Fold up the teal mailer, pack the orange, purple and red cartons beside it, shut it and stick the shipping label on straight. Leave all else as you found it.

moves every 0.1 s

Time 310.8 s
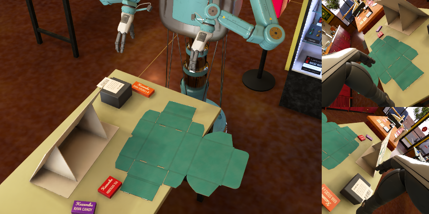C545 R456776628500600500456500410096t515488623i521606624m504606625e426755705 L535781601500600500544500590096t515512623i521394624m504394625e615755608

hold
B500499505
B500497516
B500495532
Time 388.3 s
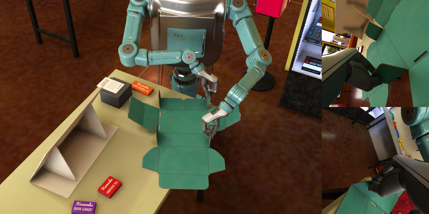C545 R553835603498594466599497484000t514541624i516552626m506544570e458790626 L548835537497591459598510515000t514460623i517449625m506456569e610795619

hold
Ri507466481m500500497 Lm500500497
hold
R499499499 L500499501m500500497
R499498499m500500497 L500497503501501500500
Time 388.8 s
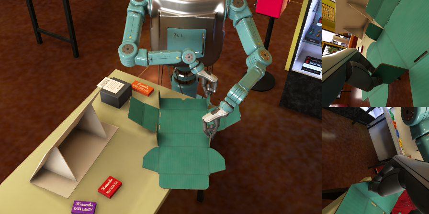C545 R553835603498594466599497484000t515541624i517552626m507544566e458790626 L548835537497591459598510515000t514460623i517449625m506456565e610795619

R499496497 L500496506503501500500e504494499
R499495495 L500495507504501499500t505472486m500499499
R498495492t506532484m500501499 L500495508504501499500
R498496490 L500495509505502499500
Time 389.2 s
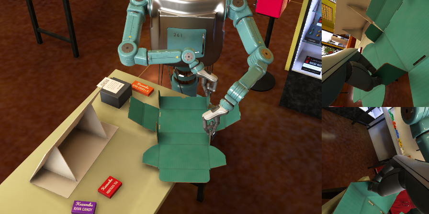C545 R553833601498594466599496485000t515540624i517551626m507544563e458789625 L548833540498593464599508514000t514460623i517449625m506456563e611793618

R498495487 L500494511506502499500
R498494484 L500494513507502499500
R497494482 L500495515508502499500
R496495479 L500495517508503498500
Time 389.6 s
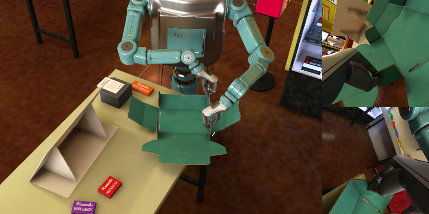C545 R552830596498594467599496485000t516540625i517551626m507545563e458786625 L548830545498596472599506512000t513460623i517449625m506455563e612791618

R496497477 L500497519509503498500
R496499476 L500499521510503498500t508473487i506530483m500499499
R496501476 L500501521510503499500
R496504476 L500504521510503499500
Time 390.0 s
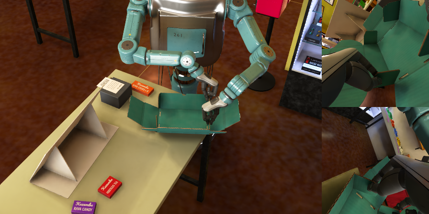C545 R551829589499594467599496485000t516540625i517551626m507545563e458785624 L548829552499598482600503509000t513460623i517449625m506455563e613790618

R496507477499500501500 L500506520510503499500
R496509479 L500508518509503499500
R496510482e503499499 L501508515508503499500
R496510486 L501508513507503499500
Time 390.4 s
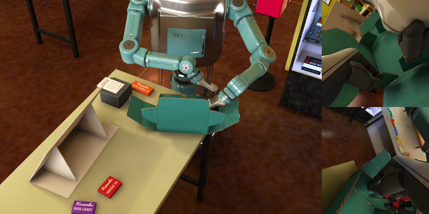C545 R550831581498594467599496485000t516540625i517551626m507545563e460784624 L549831560499600493600501505000t513460623i517449625m506455562e614791618

R497509489 L500508510506502499500
R498508491 L500507508505501499500
R498507494 L500506506504501499500
R499505496
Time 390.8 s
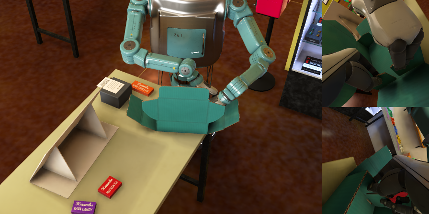C545 R550833579498594467599496485000t516540625i517551626m507545563e461784623 L549833562500600498600500504000t513460623i517449625m506455562e613792618

hold
hold
Rt504533483i506468482
Rt502518493i503483493
Rt501500500i500499500 Lt509473486
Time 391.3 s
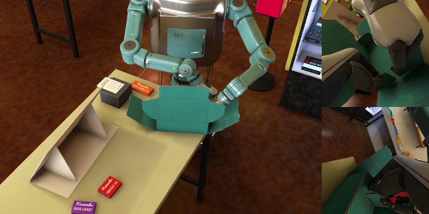C545 R550833578498594466599497485000t516540625i517551626m507545563e461785624 L549833562500600498600500504000t513460623i517449625m506455562e613792618

Rt500499500i500501500
Rt500499500i500501500
Rt500499500i500502500
Rt500498500i500502500
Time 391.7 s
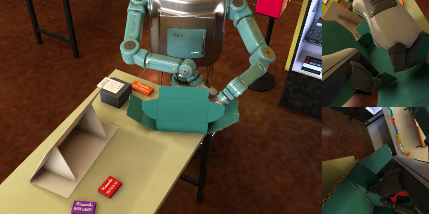C545 R550833578498594466599497485000t516537625i516554626m507545563e461785624 L548832562500600498600500504000t514460623i517449625m506455562e613792618

Rt499492499i499511499m500498503
Rt499487499i499515499m500497505
Rt499484500i499518500m500499507
Rt500483500i499517500
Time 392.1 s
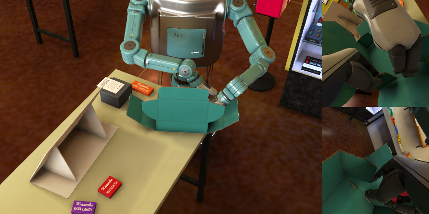C545 R550833578498594466599497485018t515523625i515570625m507543569e461785624 L548832562500600498600500504000t514460623i517449625m506455562e613792618

R500500500i500512500m500501506
hold
Rt500498500i500502500
hold
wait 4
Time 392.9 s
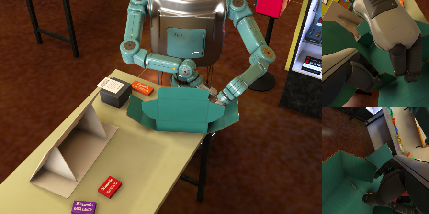C545 R550833578498594466599497485032t515514625i515579625m507543574e461785624 L548832562500600498600500504000t514460623i517449625m506455562e613792618

R500493503
R501479509
R495466512497500501500
R483461512492501503500
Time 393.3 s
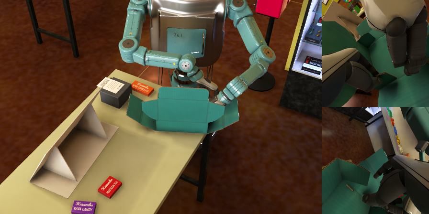C545 R549825581497593464599497485032t515514625i515579625m507543574e458781623 L548832562500600498600501504000t514460623i517449625m506455562e613792618

R469466512488501505500
R459476514486501506500
R453485516486501505500e456489513
R450492516487501505500 Lt509473487
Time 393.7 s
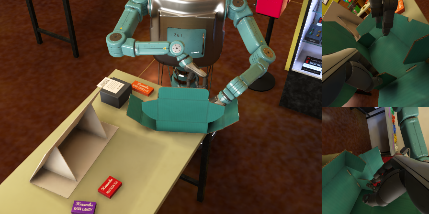C545 R533814586490584447599501484032t515514625i515579625m507543574e443775626 L548832562499600498600501504000t514460623i517449625m506455562e613792618

R449497516487501506500
R449502516487501506500
R449507515487501506500
R449511513487501506500
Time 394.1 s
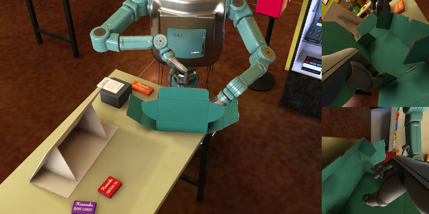C545 R511813593484571432598505482032t515514625i515579625m507543574e424776637 L548832562499600498600501504000t515460623i517449625m506455562e613792618

R453519509487502505500
R460529503487502505500e470520536
R472528500489501505500e482516526
R487515500
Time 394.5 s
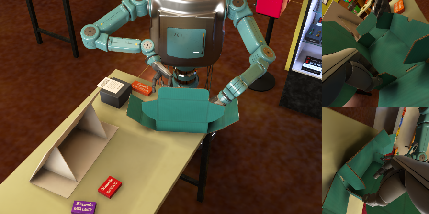C545 R494822594478556420597508479032t515514625i515579625m507543574e411783651 L548832562500600498600501504000t515460623i517449625m506455562e613792618

R497504500
hold
hold
hold
Rt500497501i500504501m499500505
